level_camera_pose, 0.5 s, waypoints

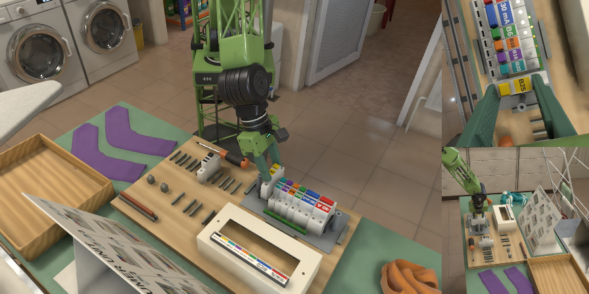R 116 597 579, 31 92 -24, -61 0 -80, 44. Base. Camera 720, -2 66 75, 100 3 0
R529649395531592476439500420044 B500500500

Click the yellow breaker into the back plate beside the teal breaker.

R529651395531592476439500420034
